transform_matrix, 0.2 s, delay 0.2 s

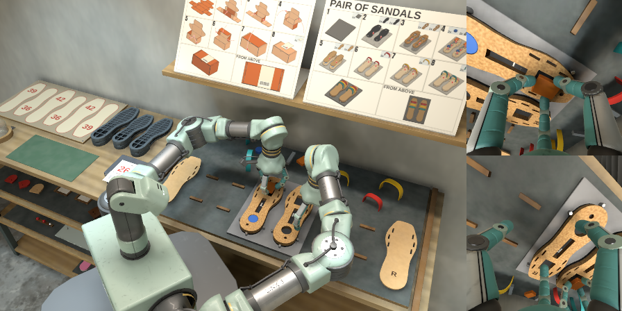R 560 -11 85, 1 2 -100, -60 80 1, 110, tips 0 -63 147, 55 31 147, -55 32 146. L 535 184 64, 0 0 -100, -6 100 0, 35, tips 0 26 146, 22 -11 146, -23 -12 146. Base. Camera -70 -637 1076, 37 66 -65, 86 -51 -2
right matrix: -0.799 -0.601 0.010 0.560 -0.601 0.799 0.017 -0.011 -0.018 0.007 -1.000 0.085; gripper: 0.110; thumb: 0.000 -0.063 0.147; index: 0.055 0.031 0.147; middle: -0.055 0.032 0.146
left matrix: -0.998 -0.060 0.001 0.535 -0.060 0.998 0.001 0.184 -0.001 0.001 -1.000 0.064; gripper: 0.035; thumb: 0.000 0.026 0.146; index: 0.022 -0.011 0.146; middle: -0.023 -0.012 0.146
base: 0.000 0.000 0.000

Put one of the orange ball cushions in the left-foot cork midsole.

right matrix: -0.799 -0.601 0.010 0.560 -0.601 0.799 0.016 -0.010 -0.017 0.007 -1.000 0.085; thumb: 0.000 -0.064 0.147; index: 0.055 0.032 0.147; middle: -0.054 0.032 0.146
left matrix: -0.994 -0.040 0.104 0.531 -0.041 0.999 -0.014 0.184 -0.103 -0.018 -0.994 0.056; gripper: 0.019; thumb: 0.000 0.021 0.144; index: 0.021 -0.011 0.146; middle: -0.020 -0.009 0.144
